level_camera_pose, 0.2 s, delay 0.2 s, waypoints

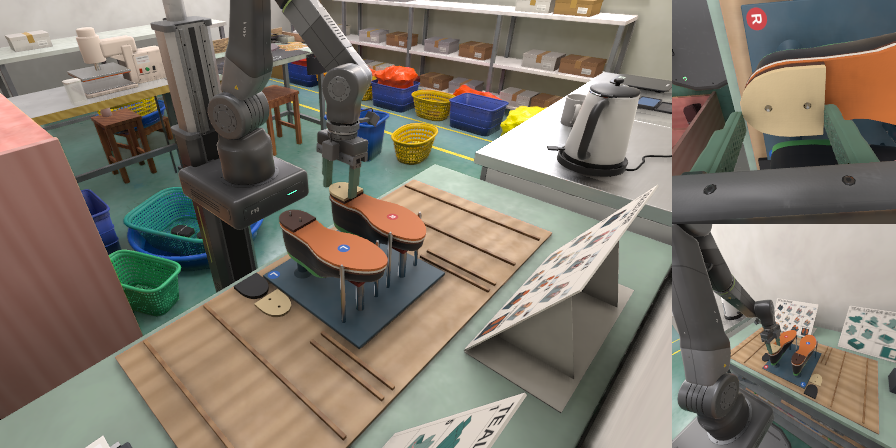R -7 469 838, -8 99 -7, 71 0 -70, 67. Base. Camera 650, -2 56 83, 100 3 0
R498617460492599493571500430067 B500500500

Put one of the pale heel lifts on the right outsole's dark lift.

R498617459492599493571500430076
